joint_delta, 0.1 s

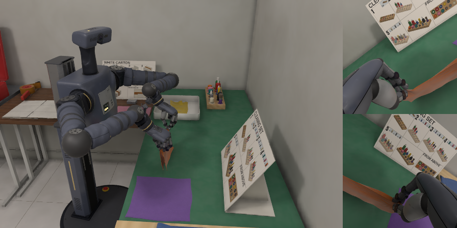R joints 97 57 -99 135 -125 69 -100, 456 -145 136, 1 11 -99, 99 13 3, 0, tips 15 34 123, 23 46 124, 6 52 122, -10 43 56, -22 42 51. L joints 79 31 -79 133 46 -104 101, 435 54 135, 4 -10 -99, -99 -13 -3, 0, tips 16 -32 123, 24 -44 124, 6 -43 123, -10 -43 56, -22 -42 51. Torso joints 606. Base. Camera 764 -1159 842, -23 86 -45, 97 25 -1

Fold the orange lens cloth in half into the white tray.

R544498509494556510485500t503525490i496487494m500494497r500500500l500500500 L565500495497565506521500t502476491i495511495m499508495r500500500l501500500 B500500500
